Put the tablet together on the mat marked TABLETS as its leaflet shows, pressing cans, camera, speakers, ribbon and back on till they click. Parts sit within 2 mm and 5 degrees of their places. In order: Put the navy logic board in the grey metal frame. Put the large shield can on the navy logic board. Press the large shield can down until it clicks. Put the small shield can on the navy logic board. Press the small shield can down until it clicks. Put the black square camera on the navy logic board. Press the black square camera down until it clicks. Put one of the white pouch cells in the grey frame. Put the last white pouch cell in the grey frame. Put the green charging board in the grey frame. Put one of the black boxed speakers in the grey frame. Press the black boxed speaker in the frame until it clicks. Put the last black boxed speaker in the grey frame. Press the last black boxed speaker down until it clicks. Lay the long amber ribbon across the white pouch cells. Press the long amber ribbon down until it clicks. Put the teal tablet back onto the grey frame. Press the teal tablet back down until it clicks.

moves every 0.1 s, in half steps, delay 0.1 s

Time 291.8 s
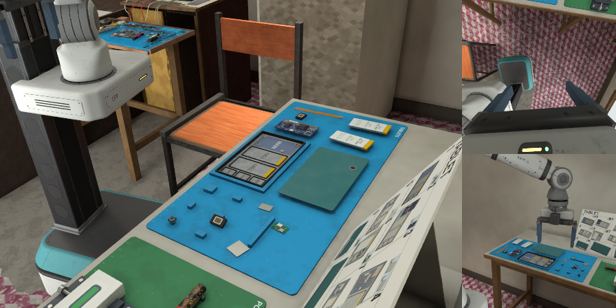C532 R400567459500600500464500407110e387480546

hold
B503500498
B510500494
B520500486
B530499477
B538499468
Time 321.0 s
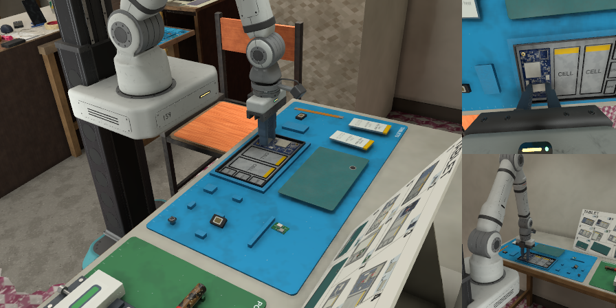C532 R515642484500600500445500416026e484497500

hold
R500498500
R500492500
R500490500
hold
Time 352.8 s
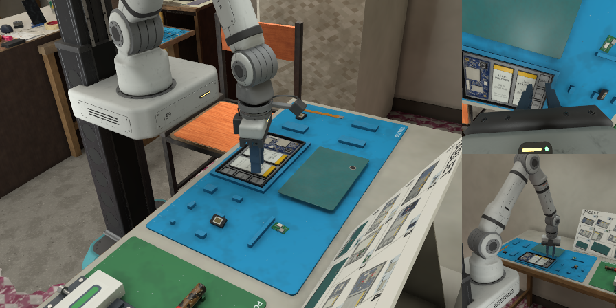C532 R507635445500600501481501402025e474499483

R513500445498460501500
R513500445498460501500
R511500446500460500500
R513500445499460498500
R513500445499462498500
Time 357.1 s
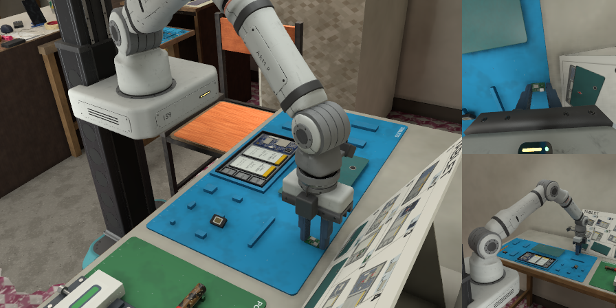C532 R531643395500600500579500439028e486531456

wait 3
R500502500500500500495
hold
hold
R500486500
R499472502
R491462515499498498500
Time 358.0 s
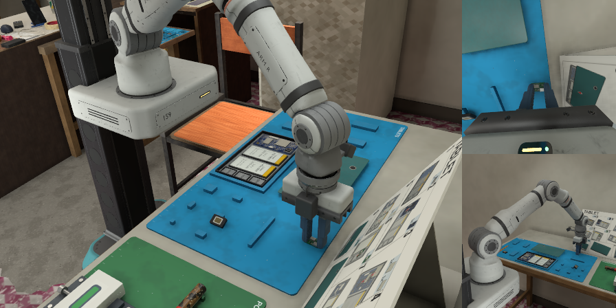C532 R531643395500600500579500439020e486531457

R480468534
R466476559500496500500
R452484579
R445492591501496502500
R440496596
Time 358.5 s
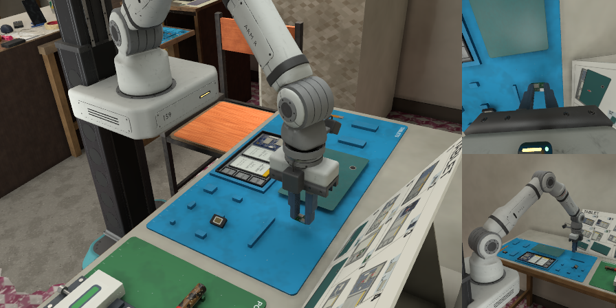C532 R525636406501600499580499440020e481519464

R440500596502496499500
R439498599502496499500
R439498599
R442500596501496502500
R447504588
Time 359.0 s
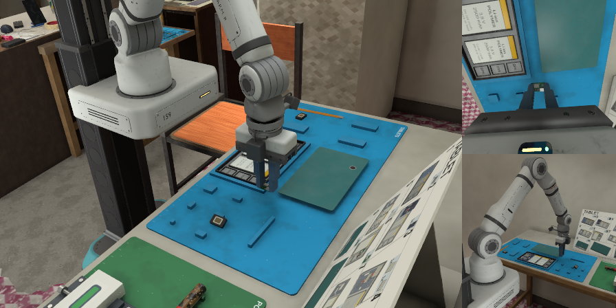C532 R510635430501600500582499443020e474504475

R451508581500496500500
R462516562
R475522540502498499500
R490518517502498501500
hold
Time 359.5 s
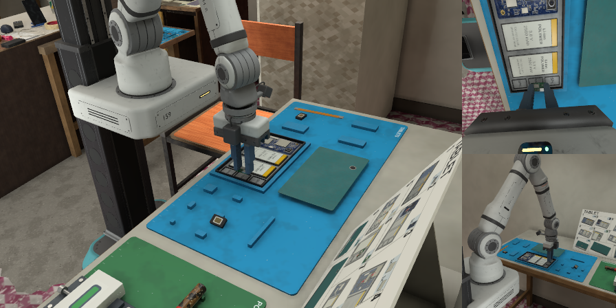C532 R499638448501600500583499445020e471498482

hold
hold
hold
R500504500498498501500
R500508500498496501500
R500512500
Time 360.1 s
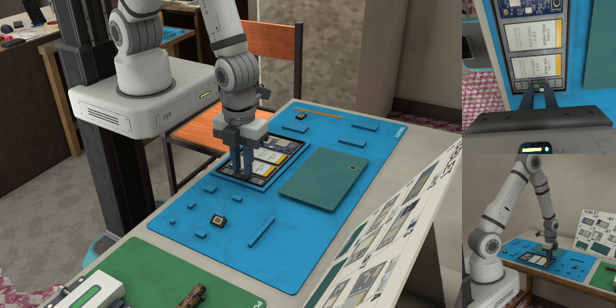C532 R499639448500600500584500446020e471499482

R500512500
R500510500
R500506500
R500504500
hold
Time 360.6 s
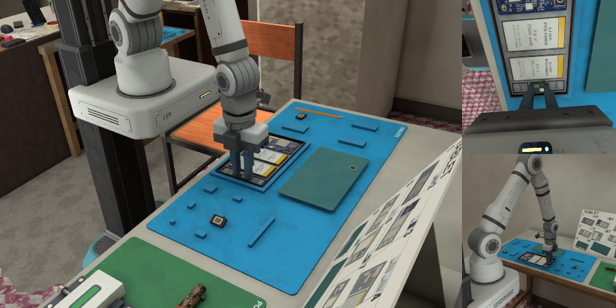C532 R499642448500600500585500447020e473500480

hold
R500502500500500500510
R500502500500500500505
hold
hold
hold
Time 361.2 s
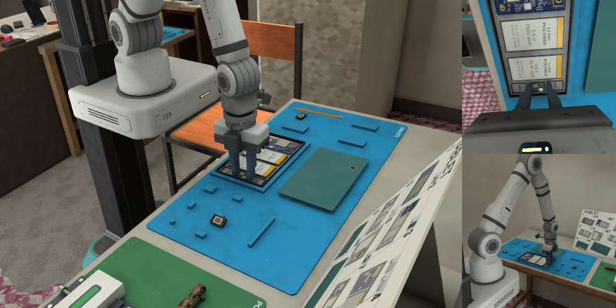C532 R499642448500600499585499447029e473500480

hold
hold
hold
hold
R500486500
R499474498
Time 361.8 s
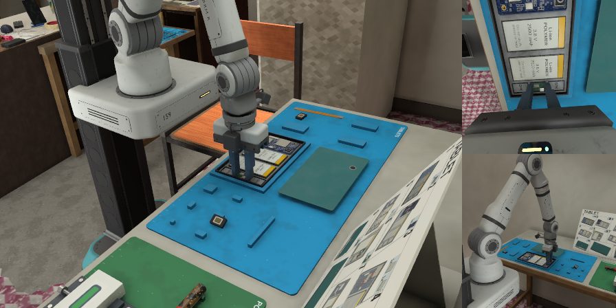C532 R499642448500600500585500447025e473500480

R496466486505500497500
R491470473513500493515
R484480448518500489500
R478490431520502489500
R475496420520502489500
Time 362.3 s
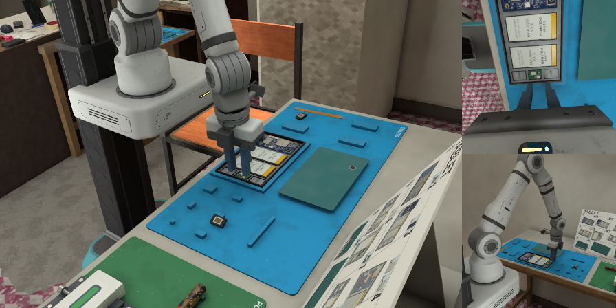C532 R497635441505600508585500447030e467498479

R473498414519502487500
R471500414519500487500
R471500414519500487500
R475502420520502489500
R477502429518502489500
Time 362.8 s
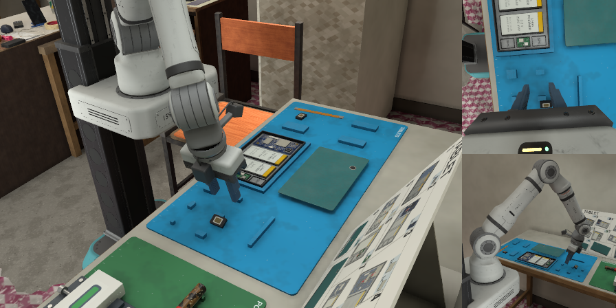C532 R490635420517595525584500446040e460507463

R484512448516502490500
R489518466512500491500
R496514485
R498504494
hold
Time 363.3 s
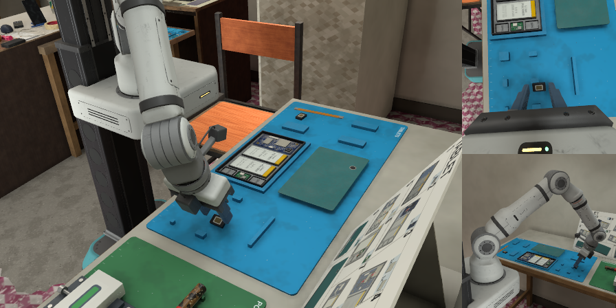C532 R487638410523591535584500445040e455518452

hold
hold
R500506500502500499500
R500512500504500499500
R500516500
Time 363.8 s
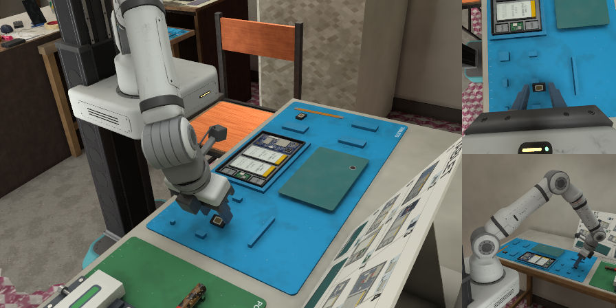C532 R487638410523591535584500445040e455518451

R500514500
R500510500
R500508500
hold
hold
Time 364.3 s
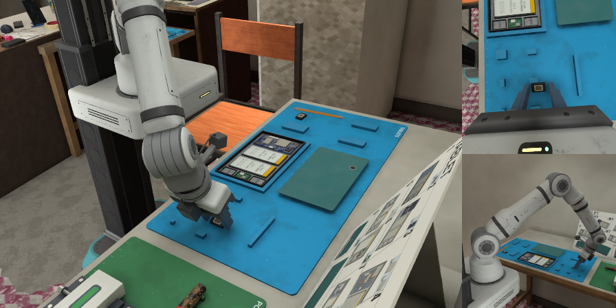C532 R487641410524590536584500445040e456521450

R500500500500500500487
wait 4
R500498500500500500496
hold
hold
hold
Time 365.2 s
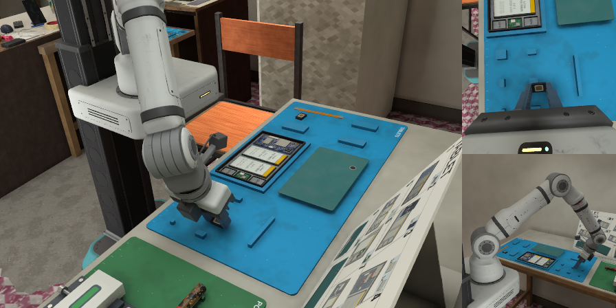C532 R487641410524590536584500445029e456521449

R498490501
R501478502
R505470513493500504500
R515470525487500505500
R526478545482500509500
R534488559480502509500
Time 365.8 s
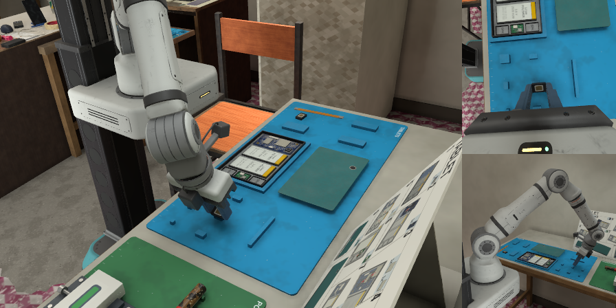C532 R488636412522592532584499445029e456515454

R541498572478502510500
R544500575477500508500
R545500577477500508500
R544500575477500508500
R541502570478502510500
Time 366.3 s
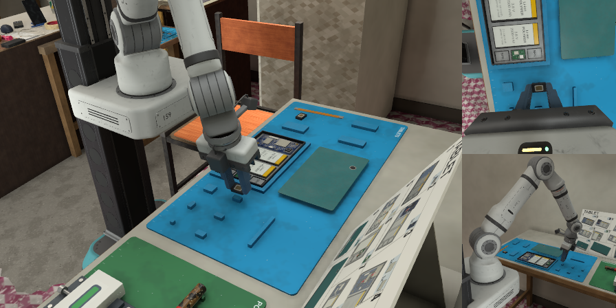C532 R498635429514598514583496445029e464503470

R537504561480502509500
R528512544483500506500
R518516530486500504500
R508514514492500502500
hold
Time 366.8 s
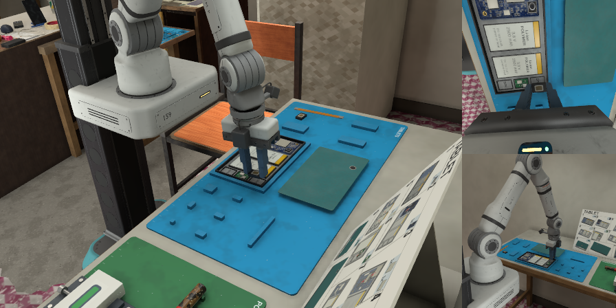C532 R506637443508600497583492445029e472499481

hold
hold
hold
R498504501497502503500
R498506501493502506500
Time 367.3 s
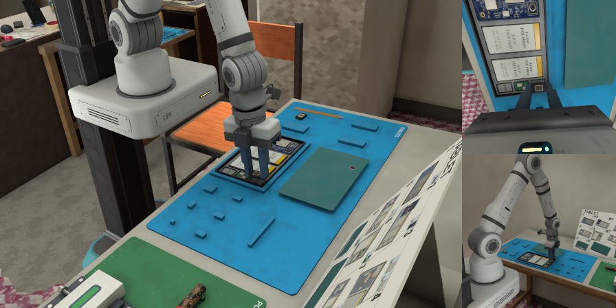C532 R507638443507600496583492445029e473499481

R500510500
R500512500
R500510500
R500506500
R498504501
